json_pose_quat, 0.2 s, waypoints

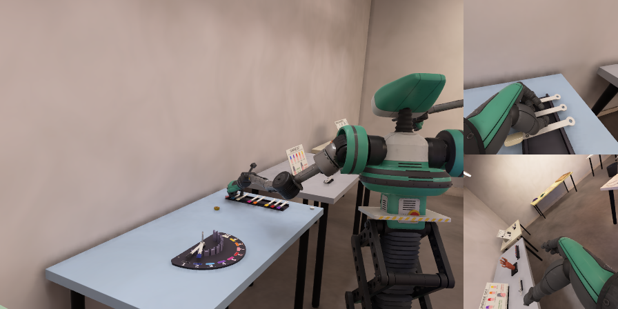R 478 -175 474, 85 40 -34, 38 -92 -12, 96, tips 15 -12 123, 21 106 124, 4 106 125, -13 107 122, -28 104 102. L 600 624 23, 54 -23 -81, -45 -89 -5, 7, tips 16 -31 124, 15 -62 126, 7 -44 74, -10 -40 66, -21 -39 60. Base. Camera -1498 676 677, 98 0 -20, 0 -100 4
{"right": {"position": [0.478, -0.175, 0.474], "rotation": [0.160, -0.809, -0.125, -0.551], "gripper": 0.096, "thumb": [0.015, -0.012, 0.123], "index": [0.021, 0.106, 0.124], "middle": [0.004, 0.106, 0.125], "ring": [-0.013, 0.107, 0.122], "little": [-0.028, 0.104, 0.102]}, "left": {"position": [0.600, 0.624, 0.023], "rotation": [0.048, 0.924, -0.227, 0.304], "gripper": 0.007, "thumb": [0.016, -0.031, 0.124], "index": [0.015, -0.062, 0.126], "middle": [0.007, -0.044, 0.074], "ring": [-0.010, -0.040, 0.066], "little": [-0.021, -0.039, 0.060]}, "base": [0.000, 0.000, 0.000]}

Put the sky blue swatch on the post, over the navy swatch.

{"right": {"rotation": [0.160, -0.810, -0.125, -0.550]}, "left": {"rotation": [0.045, 0.927, -0.221, 0.300], "gripper": 0.001, "thumb": [0.016, -0.036, 0.124], "index": [0.016, -0.056, 0.126], "ring": [-0.010, -0.040, 0.065]}}
